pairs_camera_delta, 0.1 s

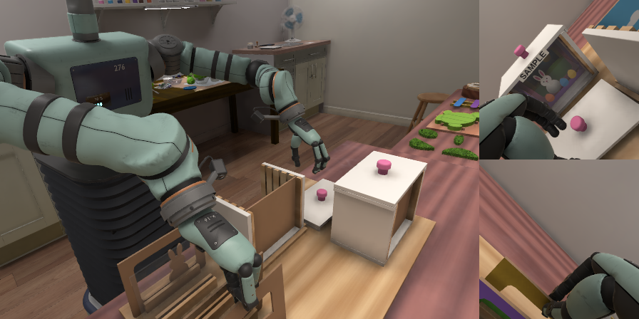R 5 165 344, 16 93 34, 65 17 -74, 0, tips 12 32 105, 14 44 106, 5 37 62. L 163 15 707, 7 90 43, -72 -25 64, 38, tips 13 -14 104, 18 -64 105, 4 -65 105. Base. Camera 1207, -7 -90 -43

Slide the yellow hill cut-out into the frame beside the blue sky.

R: position x=+0 y=+0 z=+0 thumb thumb_x=+0 thumb_y=+4 thumb_z=-2 index index_x=+0 index_y=-3 index_z=-2 middle middle_x=+0 middle_y=+0 middle_z=-3 | L: position x=+0 y=+0 z=+0 grip=+1 thumb thumb_x=+0 thumb_y=+0 thumb_z=+0 index index_x=+0 index_y=+0 index_z=+0 middle middle_x=+0 middle_y=-1 middle_z=+0 | base forward=+0 left=+0 turn_left=+0.0
